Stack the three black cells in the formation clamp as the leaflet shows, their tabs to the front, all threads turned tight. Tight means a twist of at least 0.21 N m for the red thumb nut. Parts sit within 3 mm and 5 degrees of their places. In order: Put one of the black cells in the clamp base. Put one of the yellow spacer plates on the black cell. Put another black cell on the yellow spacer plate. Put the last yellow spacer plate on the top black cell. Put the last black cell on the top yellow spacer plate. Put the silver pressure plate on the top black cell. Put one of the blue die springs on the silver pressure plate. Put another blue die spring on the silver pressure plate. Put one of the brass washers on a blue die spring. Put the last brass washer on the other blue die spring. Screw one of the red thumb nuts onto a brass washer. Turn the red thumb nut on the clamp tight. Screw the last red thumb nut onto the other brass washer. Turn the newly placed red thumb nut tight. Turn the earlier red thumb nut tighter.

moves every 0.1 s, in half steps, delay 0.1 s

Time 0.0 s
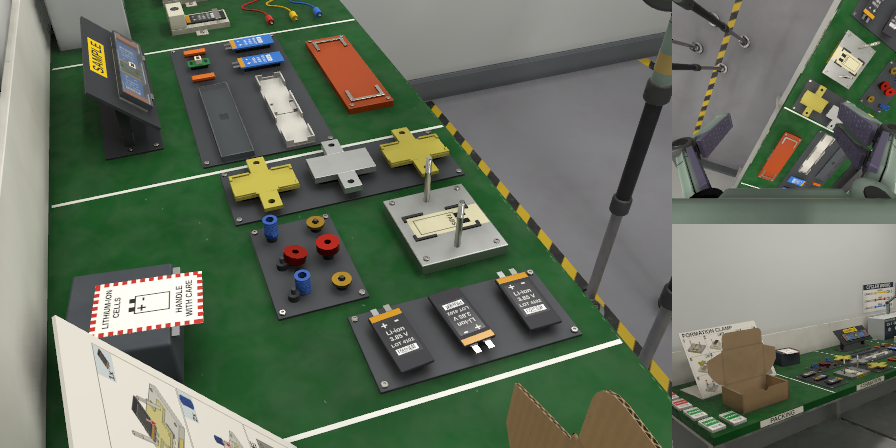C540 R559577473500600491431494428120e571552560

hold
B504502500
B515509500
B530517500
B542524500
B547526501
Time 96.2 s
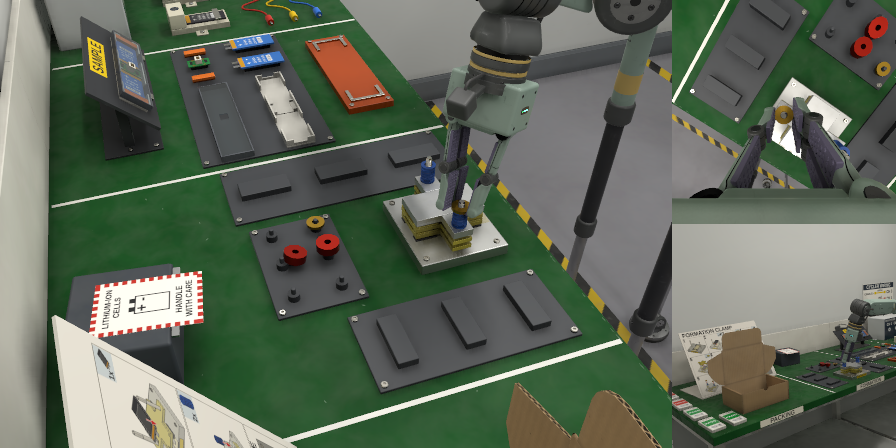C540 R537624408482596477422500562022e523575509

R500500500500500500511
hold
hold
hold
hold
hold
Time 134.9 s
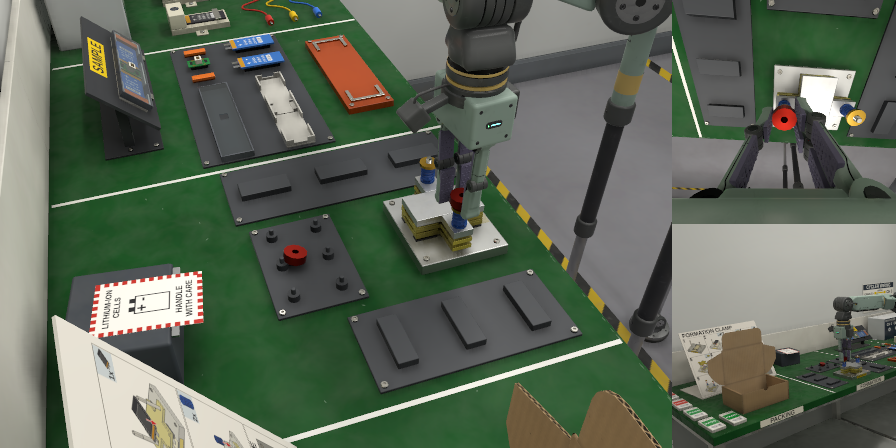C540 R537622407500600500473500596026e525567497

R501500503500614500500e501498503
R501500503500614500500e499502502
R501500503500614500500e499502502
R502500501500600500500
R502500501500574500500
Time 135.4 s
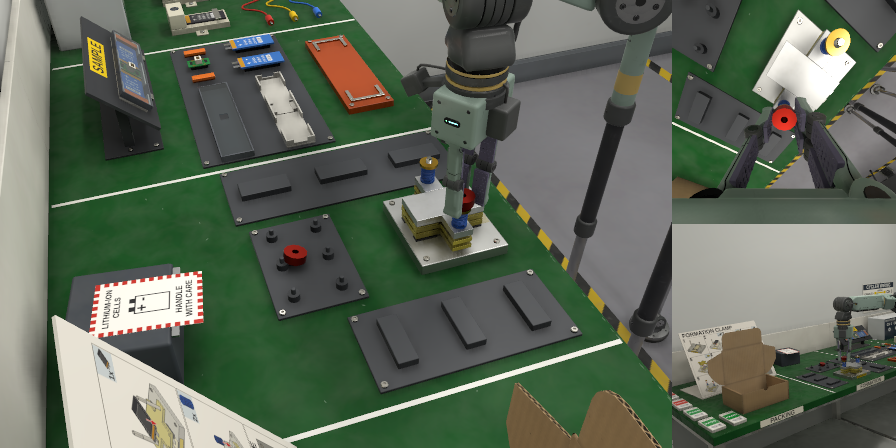C540 R536622407500600500569500572026e525567497

R502500501500544500500
R502500501500520500500
hold
hold
R502500501500500500512
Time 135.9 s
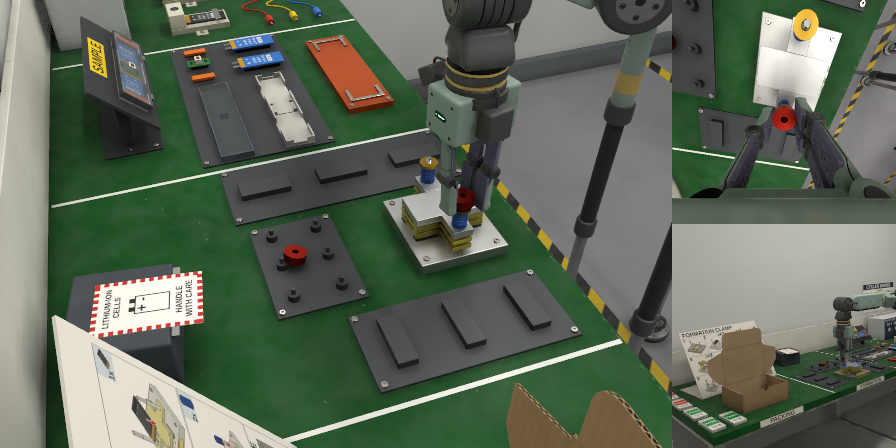C540 R536623407500600500587500550026e527564497

hold
hold
hold
hold
hold
R500486500500500500503
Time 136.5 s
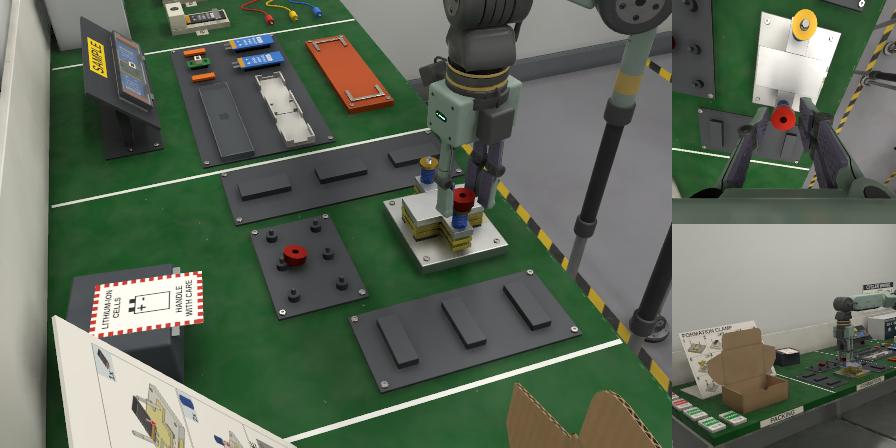C540 R537623408500600500587500550039e527564497

R498470499500496500500
R494454499500484500500
R487450499499468502500
R479466500499446502500
R472488500498430503500e488528500
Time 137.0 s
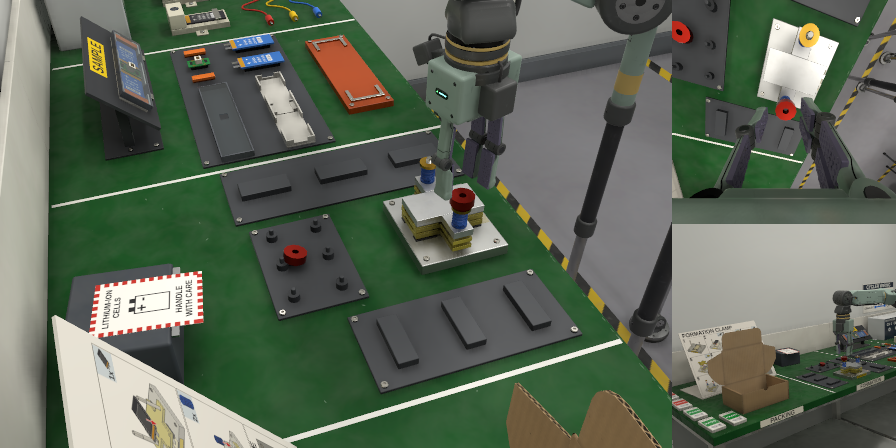C540 R535614407499600500580501560042e528562497

R469500498498422503500
R468502500500424504500
R470500499500420504500
R470500499500420504500
R469500498501422507500
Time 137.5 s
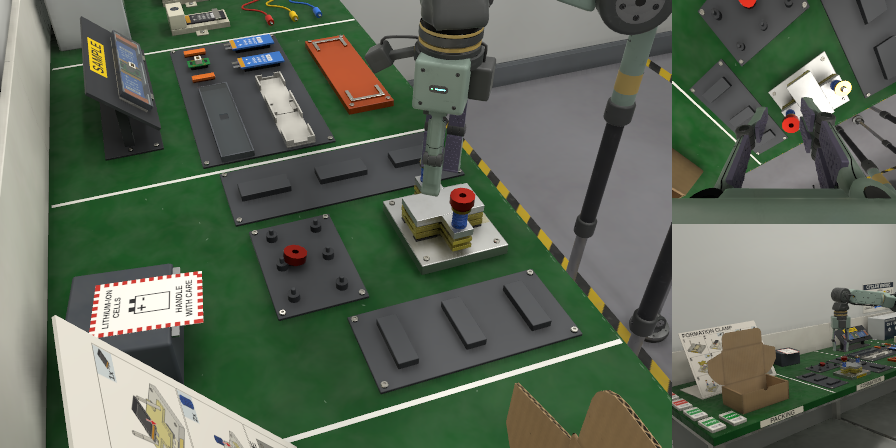C540 R528612407497600498524503597042e525569497

R470500499501422507500
R470500499501422507500
R468502500502420505500
R470502499503422506500
R470500499502422508500e495518497
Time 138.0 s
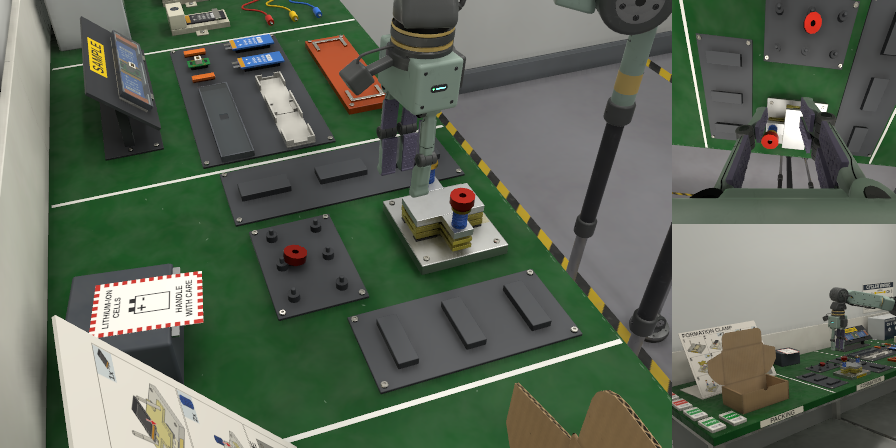C540 R519613407495600495454502589042e523573498

R470498499502422508500e496518500
R469500501504422509500e501496503
R470500499504422509500e505482507
R469500498504422509500
R469500498504420509500
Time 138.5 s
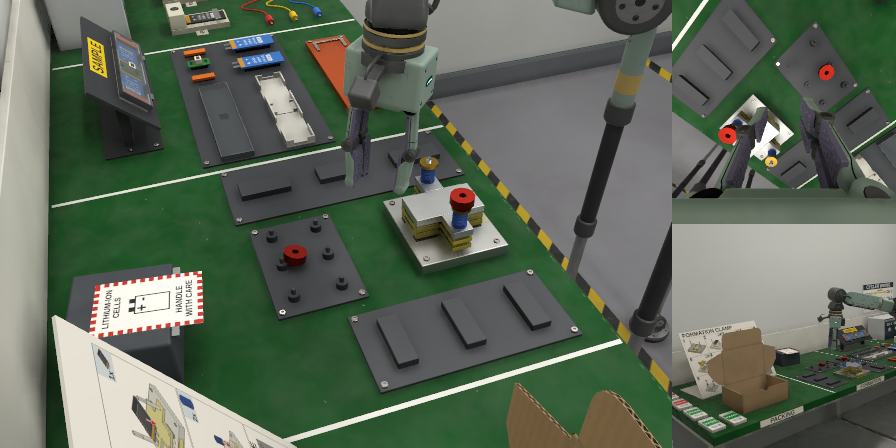C540 R511612407492599493407495536042e523574498

R469500501506420510500
R469500501506422510500
R470500499506422510500
R469500498506422510500
R470500499507424511500
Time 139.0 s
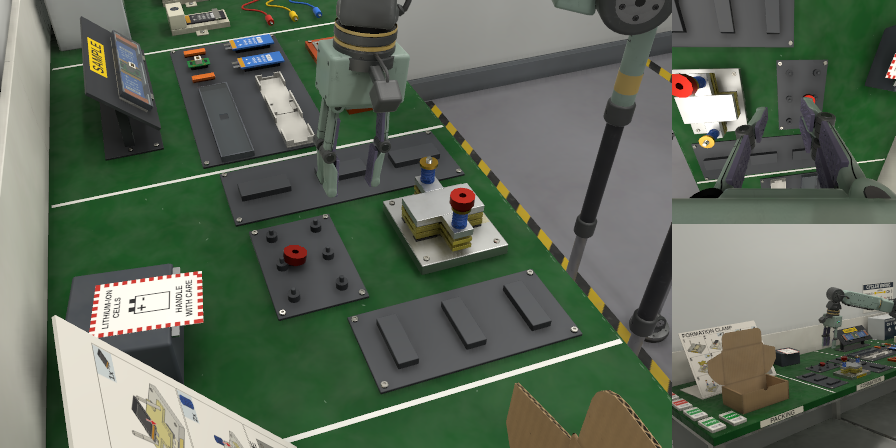C540 R503613406489599491407486465042e523576498

R470500499507424511500
R470500499509422512500
R470500499509424512500
R470500499508422514500
R469500498508422514500
